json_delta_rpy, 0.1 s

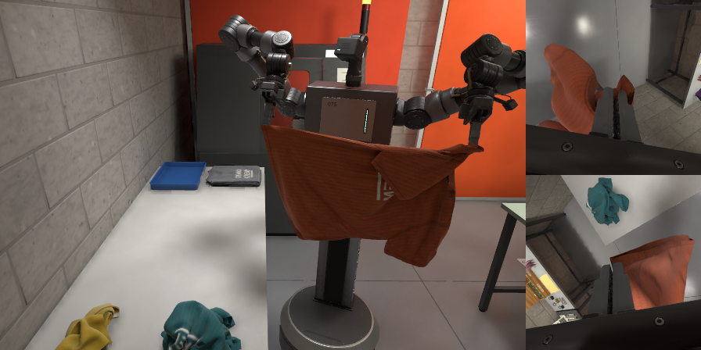R 475 -218 637, 50 0 -86, -86 1 -50, 2. L 479 401 635, 50 0 -86, 86 1 50, 4. Base. Camera 1571 196 934, -86 -33 -39, -37 93 1

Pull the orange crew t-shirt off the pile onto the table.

{"right": {"grip": 0.00}, "left": {"position": {"x": -0.1, "y": 0.0, "z": 0.3}, "rotation": {"roll": 0.2, "pitch": 0.1, "yaw": -0.2}, "grip": 0.00}, "base": {"forward": 1.2, "left": 0.0, "turn_left": -3.6}}
